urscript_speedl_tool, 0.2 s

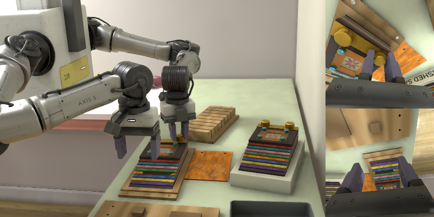R -80 381 875, 0 100 0, -97 0 24, 70. L 20 451 1147, 0 100 0, 97 0 23, 24. Base. Camera 524, -2 30 95, 100 6 0

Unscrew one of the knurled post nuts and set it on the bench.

speedl(in_tool([0.000, 0.000, 0.000, 0.00, 0.00, 0.00]), a=5) # right
rq_move(65) # right
speedl(in_tool([0.000, 0.000, 0.000, 0.01, 0.00, -2.10]), a=5) # left
rq_move(255) # left
set_base([0.000, 0.000, 0.00])
